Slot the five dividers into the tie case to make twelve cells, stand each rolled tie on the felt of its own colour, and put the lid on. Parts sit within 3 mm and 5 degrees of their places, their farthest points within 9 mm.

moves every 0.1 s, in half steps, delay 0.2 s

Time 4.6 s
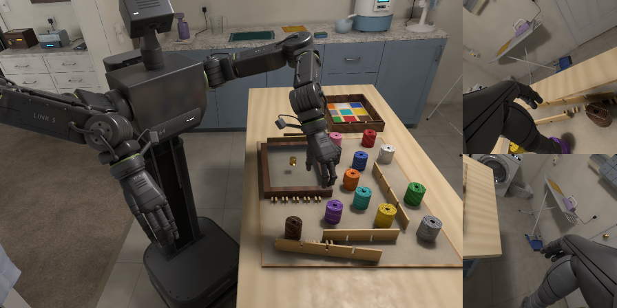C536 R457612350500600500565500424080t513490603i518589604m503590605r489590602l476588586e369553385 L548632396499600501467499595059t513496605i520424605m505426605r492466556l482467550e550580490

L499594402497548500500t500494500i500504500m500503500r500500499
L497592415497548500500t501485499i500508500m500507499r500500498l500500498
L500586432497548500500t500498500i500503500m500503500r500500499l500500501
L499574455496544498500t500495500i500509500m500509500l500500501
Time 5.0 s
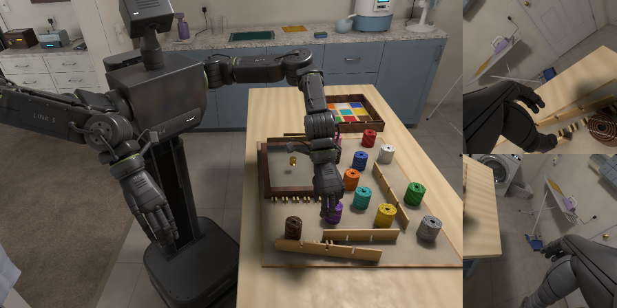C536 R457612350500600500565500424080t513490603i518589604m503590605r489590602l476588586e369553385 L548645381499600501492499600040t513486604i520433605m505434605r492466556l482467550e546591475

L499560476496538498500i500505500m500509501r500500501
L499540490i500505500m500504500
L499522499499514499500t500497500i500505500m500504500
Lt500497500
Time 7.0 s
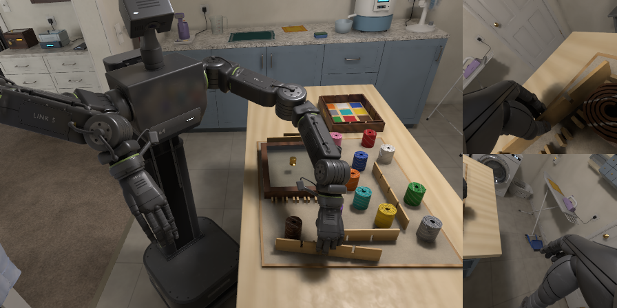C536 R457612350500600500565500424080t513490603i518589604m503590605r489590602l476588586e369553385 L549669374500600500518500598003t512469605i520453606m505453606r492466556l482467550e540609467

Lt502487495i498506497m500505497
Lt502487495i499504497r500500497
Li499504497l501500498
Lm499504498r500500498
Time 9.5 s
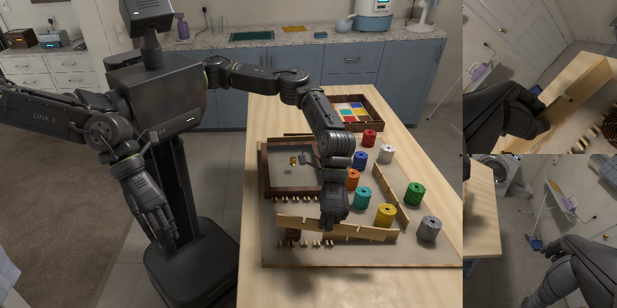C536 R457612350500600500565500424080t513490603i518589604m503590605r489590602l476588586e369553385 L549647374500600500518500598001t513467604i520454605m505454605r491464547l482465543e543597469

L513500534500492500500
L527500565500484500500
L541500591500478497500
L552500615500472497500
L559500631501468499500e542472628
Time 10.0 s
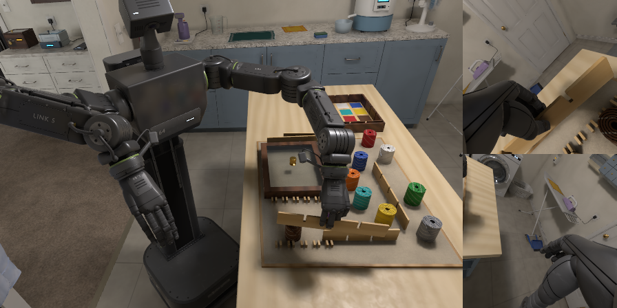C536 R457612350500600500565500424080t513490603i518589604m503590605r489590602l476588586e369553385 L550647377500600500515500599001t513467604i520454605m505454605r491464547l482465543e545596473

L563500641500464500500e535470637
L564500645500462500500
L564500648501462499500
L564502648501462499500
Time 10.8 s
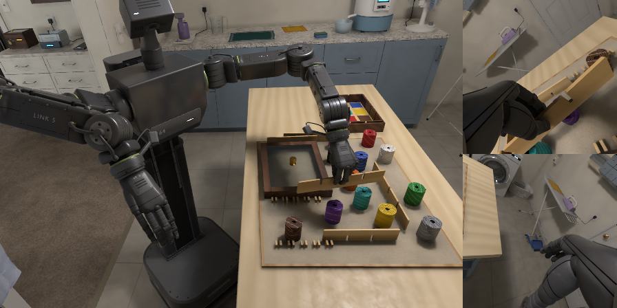C536 R457612350500600500565500424080t513490603i518589604m503590605r489590602l476588586e369554385 L570647420502600500477500597001t513467604i520454605m505454605r491464547l482465543e554591518

L567500648501462499500e469512616
L567500648501462499500e463512610
L565500647501462499500
L565502647501462499500
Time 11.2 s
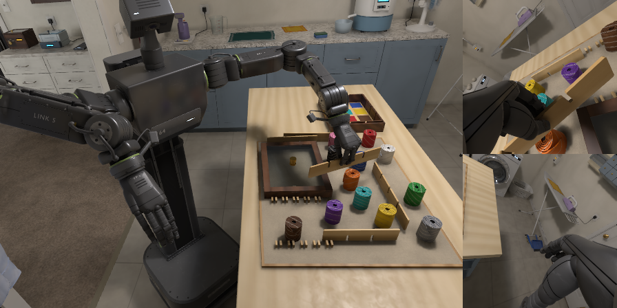C536 R457612350500600500565500424080t513490603i518589604m503590605r489590602l476588586e369553385 L580647442502600501459500591001t513467604i520454605m505454605r491464547l482465543e550593536

L565500647501462499500
L565500647503462497500
L565500647503464497500
L565502647503464497500
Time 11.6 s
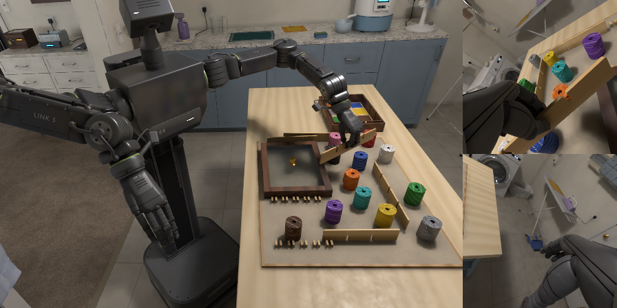C536 R457612350500600500565500424080t513490603i518589604m503590605r489590602l476588586e369553385 L591647463503600501442500581001t513467604i520454605m505454605r491464547l482465543e543596550

L565500647501462499500
L565500647501462499500e456520549
L564500645501462499500e460522542
L564500645501462499500
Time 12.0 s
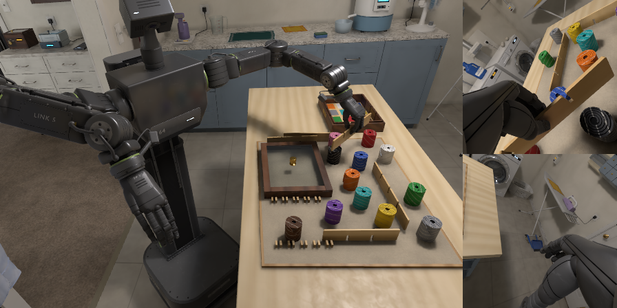C536 R457612350500600500565500424080t513490603i518589604m503590605r489590602l476588586e369553385 L600647483503600503429500570001t513467604i520454605m505454605r491464547l482465543e538599558

L564502645501462499500
L565502647501462499500
L565500647503462497500
L565500647502462496500
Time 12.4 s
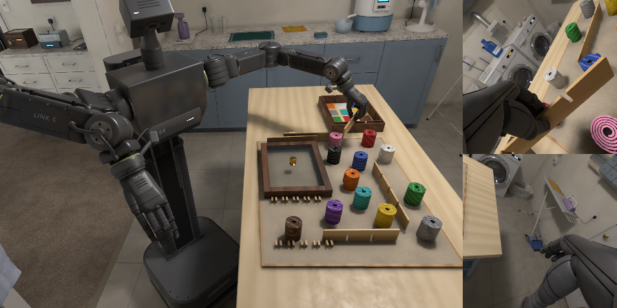C536 R457612350500600500565500424080t513490603i518589604m503590605r489590602l476588586e369553385 L611647507503600503415500553001t513467604i520454605m505454605r491464547l482465543e531602565

L564500645502462496500
L564500645502464496500
L565504644503464497500
L566512641503464497500t502490496i498507497m500506497
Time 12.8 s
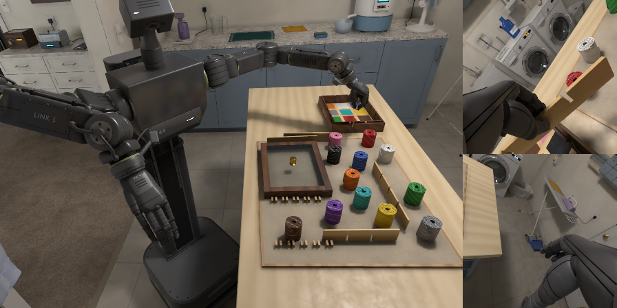C536 R457612350500600500565500424080t513490603i518589604m503590605r489590602l476588586e369553385 L621647529503600504406501535001t513467604i520454605m505454605r491464547l482465543e530602566

L558528627503464497500
L550540607502462496500
L534548575502466496500
L520546545503472497500
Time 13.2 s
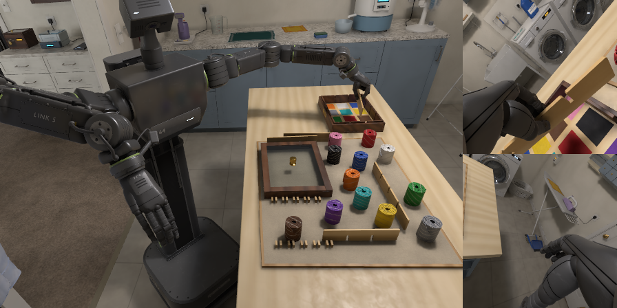C536 R457612351500600500565500424080t513490603i518589604m503590605r489590602l476588586e369553385 L631649550502600505402501518001t513468604i520455605m506454605r491464547l482465543e534600562

L511534520
hold
hold
hold
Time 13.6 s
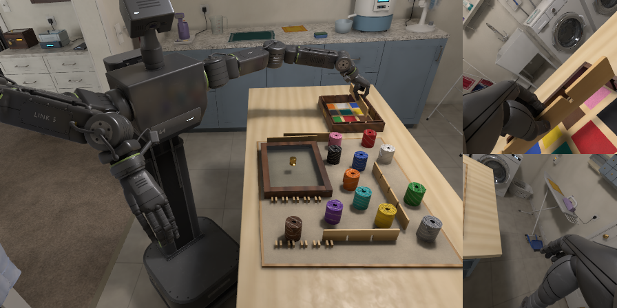C536 R457612351500600500565500424080t513490603i518589604m503590605r489590602l476588586e369553385 L634655557503600506400502504001t513468604i520455605m506454605r491464547l482465543e537600559

hold
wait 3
L497500497
hold
Li499505498m499505497
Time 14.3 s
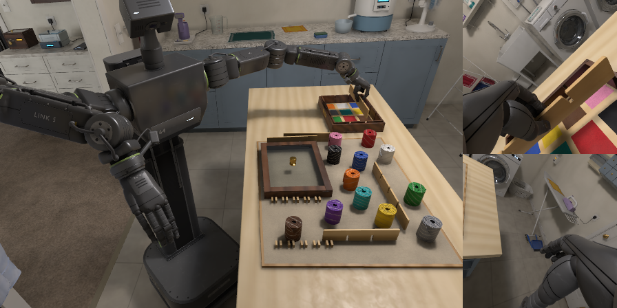C536 R457612350500600500565500424080t513490603i518589604m503590605r489590602l476588586e370553385 L634656557503600507400503503001t513468604i520455605m506454605r491464547l482465543e537600559

hold
hold
L499506499
L497510497499498501500
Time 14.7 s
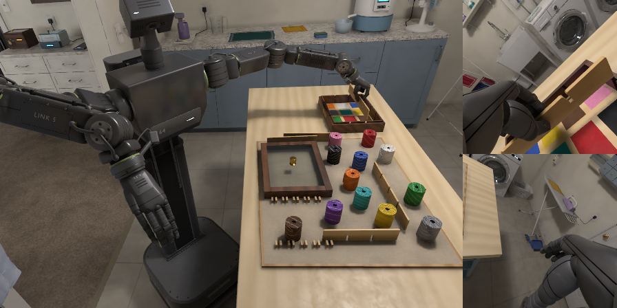C536 R457612350500600500565500424080t513490603i518589604m503590605r489590602l476588586e370553385 L634656557503600507400503503001t513468604i520454605m505454605r491464547l482465543e537600559

L497512497
hold
hold
hold
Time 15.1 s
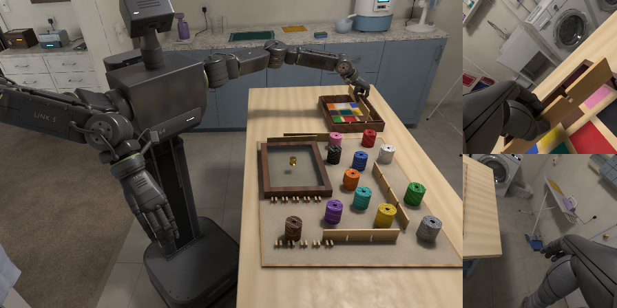C536 R457612350500600500565500424080t513490603i518589604m503590605r489590602l476588586e370553385 L634657556502600506400502502001t513468604i520454605m505454605r491464547l482465543e537600559

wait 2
L497502500500502500500
L499504501497506500500
hold
L499506501
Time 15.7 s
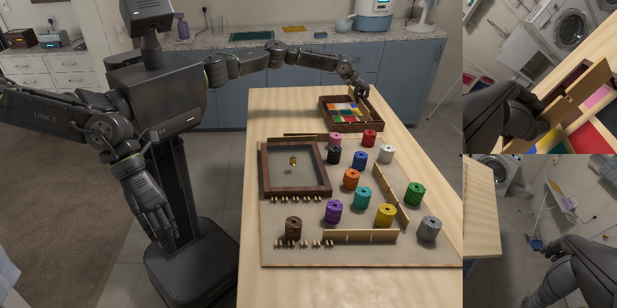C536 R457612350500600500565500424080t513490603i518589604m503590605r489590602l476588586e370553385 L634658556502600506400502503001t513468604i520454605m505454605r491464547l482465543e537600559

hold
L499506499
L499506499
L497508500
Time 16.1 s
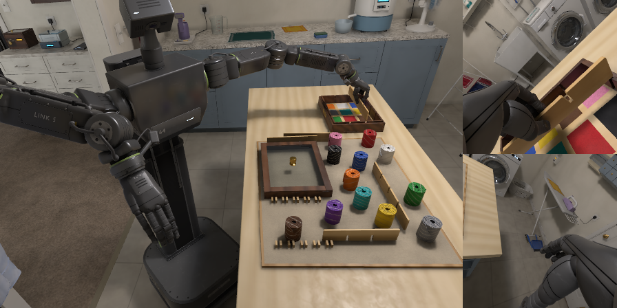C536 R457612351500600500565500424080t513490603i518589604m503590605r489590602l476588586e370553385 L634658557502600505400502505001t513468604i520454605m505454605r491464547l482465543e537600558

L499510501
L499510501
L499508501
hold
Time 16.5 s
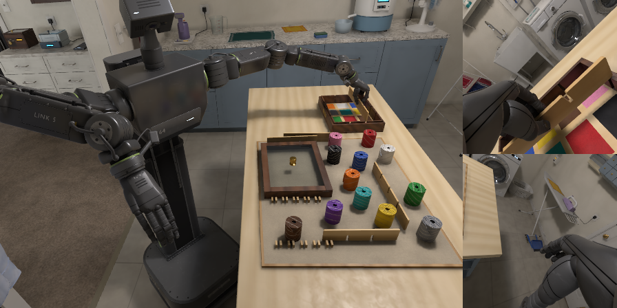C536 R457612350500600500565500424080t513490603i518589604m503590605r489590602l476588586e370553385 L634659556502600505400502505001t513467604i520454605m505454605r491464547l482465543e538600558

hold
hold
Lt503482493i498510496m499508496r500500501
L499502501499500501500t504473486i497514493m499513492
Lt504472486i497515493
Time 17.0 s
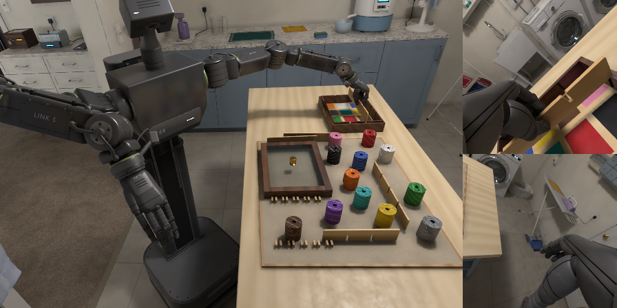C536 R457612350500600500565500424080t513490603i518589604m503590605r489590602l476588586e370553385 L634660556502600505400502505001t513467604i520454605m505454605r491464547l482465543e538600558

L499504501
L499508501499500501500r500499499
L499510501
L499512501497500500500
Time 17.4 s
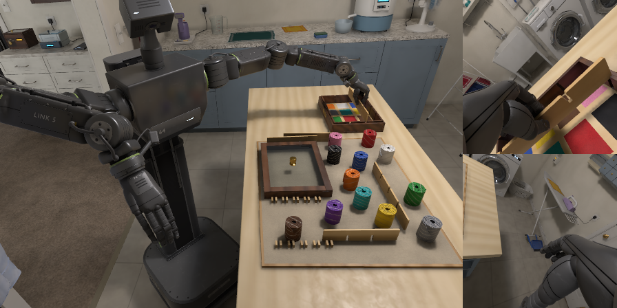C536 R457612350500600500565500424080t513490603i518589604m503590605r489590602l476588586e370553385 L634660556501600504400501505000t512466604i515455605m503455604r491464548l482465543e538600557

L499514501
hold
L499510501
hold
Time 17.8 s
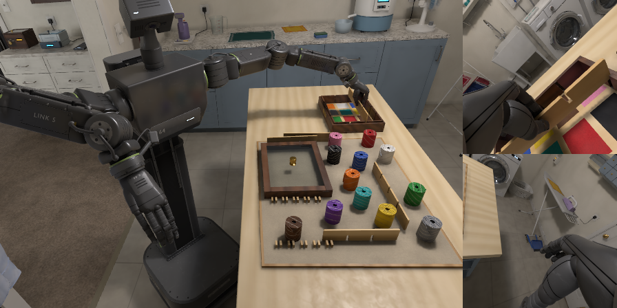C536 R457612350500600500565500424080t513490603i518589604m503590605r489590602l476588586e370553385 L634661556501600503400501505000t511466604i514455605m503455604r491463547l482465543e538600557

hold
hold
Lt504473486
hold
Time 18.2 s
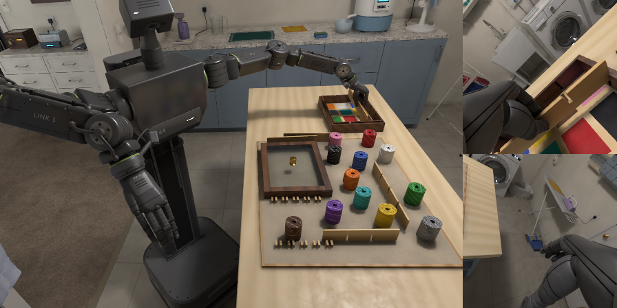C536 R457612350500600500565500424080t513490603i518589604m503590605r489590602l476588586e370553385 L634662556501600503400501505000t511466604i514455605m503455604r491463547l482465543e538600557

L500502500
L500500497499500501500
L500500497497500503500
L500504497
L499508499494500503500
L499510499t503473486i502515493
L500512500494498500500
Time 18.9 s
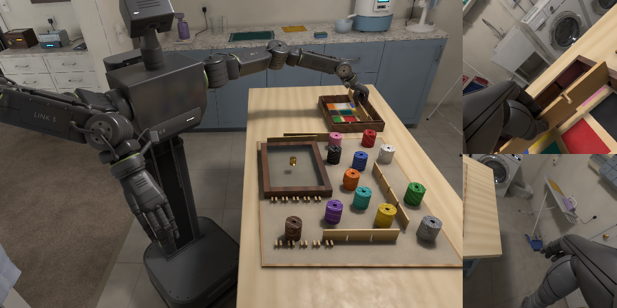C536 R457612351500600500565500424080t513490603i518589604m503590605r489590602l476588586e370553385 L634662556500600502400500505000t511466604i514455605m503455604r491463547l482465543e539600556

hold
Li497512494m501512493
hold
hold
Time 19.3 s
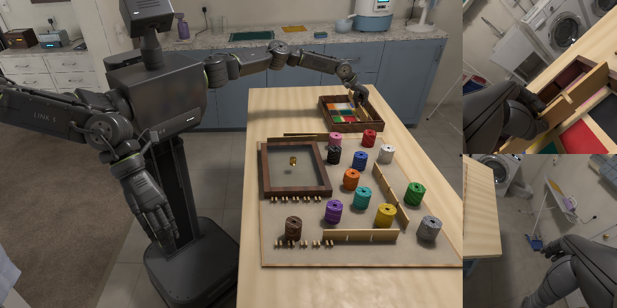C536 R457612351500600500565500424080t513490603i518589604m503590605r489590602l476588586e370553385 L634663556500600500400500504000t511467604i521455605m503455604r491463547l482465543e540600555

hold
L497502500
hold
L499502501497502500500
L499504501t504473485i497513494
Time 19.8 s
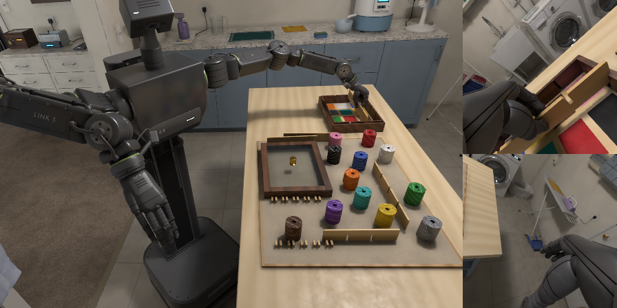C536 R457612351500600500565500424080t513490603i518589604m503590605r489590602l476588586e370553385 L634664556500600499400500504000t511467604i519455605m508455604r491463547l482465543e539600555

L499508501
L499510501
L499512501
L499514501
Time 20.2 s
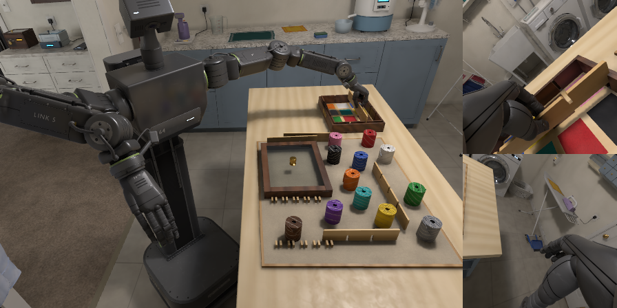C536 R457612350500600500565500424080t513490603i518589604m503590605r489590602l476588586e370553385 L634664556500600498400500505000t511466604i517455605m507455604r491463547l482465543e540600555

L497514500t505473486i500514494m497513493
L497516500
L497518500
L500518500
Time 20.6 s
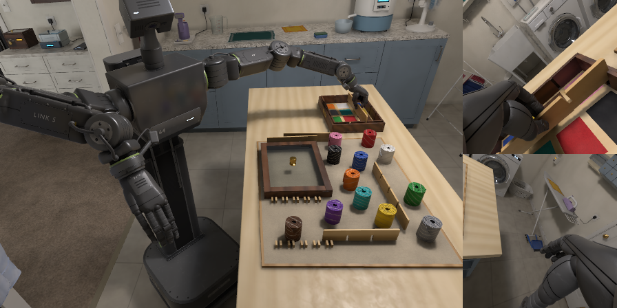C536 R457612351500600500565500424080t513490603i518589604m503590605r489590602l476588586e370553385 L634666556500600498400500505000t511466603i518455605m506455604r491463547l482465543e540600555

L500520500i497513494m499513493
L499520501
L499520501
L499520501
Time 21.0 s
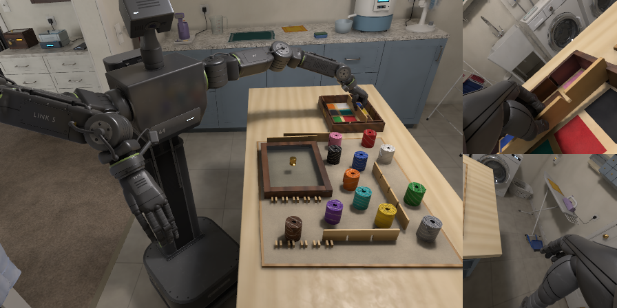C536 R457612350500600500565500424080t513490603i518589604m503590605r489590602l476588586e370553385 L634668556500600498400500505000t511466603i519454605m506455604r491463547l482465543e541601553

L499520501
L499520501
L499518501
L499502501
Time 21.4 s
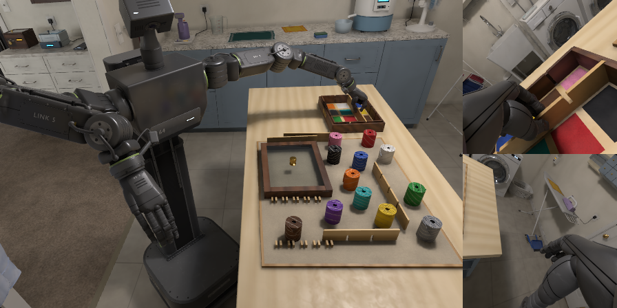C536 R457612350500600500565500424080t513490603i518589604m503590605r489590602l476588586e369553385 L634670556500600498400500505000t511466604i518455605m507455604r491463547l482465543e542601552

hold
Lt506473486i498514494
hold
L499502501
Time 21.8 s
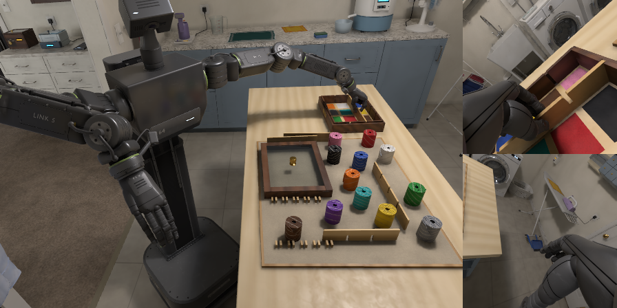C536 R457612350500600500565500424080t513490603i518589604m503590605r489590602l476588586e370553385 L634670556500600498400500505000t511466604i518455605m507455604r491463547l482465543e542601552

Li500515493m497514493
Lt504481492i501510495m498509495
Lt501495498i501502499m499502499
L499500501t500501500i501499500m501499500
Lt500501500i499498500m501499500
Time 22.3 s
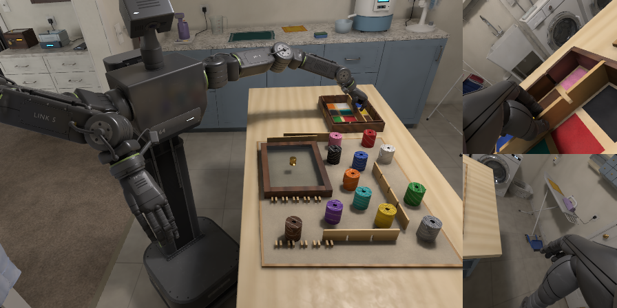C536 R457612350500600500565500424080t513490603i518589604m503590605r489590602l476588586e370553385 L634670556500600498400500505000t512467604i517454605m506454604r491463547l482465543e542601552

L499496501t500502500i499498500m501498500
L499482501t500502500i499497500m500498500
L497462494t500505500i500495500m500495500r500500501l500500501
L495434477497500500500t501505500i501495500m500495500r500502505l501502503
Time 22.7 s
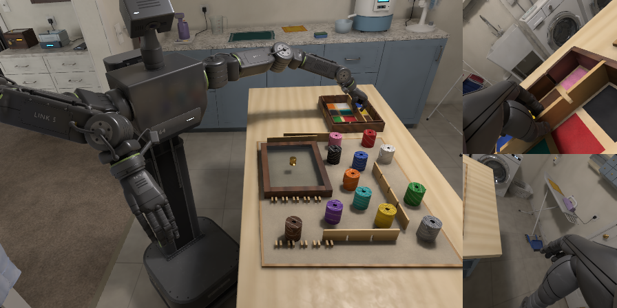C536 R457612350500600500565500424080t513490603i518589604m503590605r489590602l476588586e370553385 L634669556500600498400500505005t511470604i517452605m507452605r491463547l482465543e541601553

L492416453i502496500r500501503l500501504
L487414419500498500500i501497500m499498500r500502505l501501505
L484428389i502498501r500500503l500501504
L481450365m499500501
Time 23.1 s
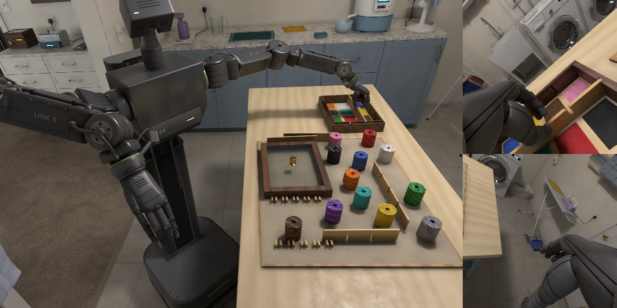C536 R457612351500600500565500424080t513490603i518589604m503590605r489590602l476588586e370553385 L633659550499600497400500505015t512474604i518447605m507447605r492465551l482466547e538600558

L479470351t500501501m499499501r500500502
L476486342i501500500l501500501
L476496339
L475498338r500500501
